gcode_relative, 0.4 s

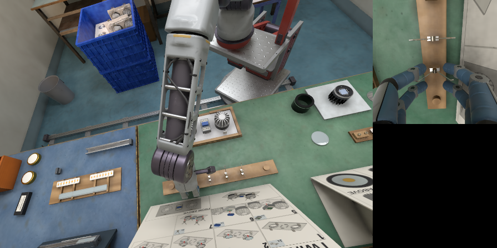R 908 266 35, 0 -1 -100, 64 77 -1, 28, tips 18 -22 146, 18 22 147, -18 22 146, -18 -22 147. Base. Camera 926 407 655, -25 -43 -87, -66 73 -17

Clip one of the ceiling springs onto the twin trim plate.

G91 G1 X2.9 Y-2.4 Z-10.0 A0.0 B0.0 C0.0 S28.5
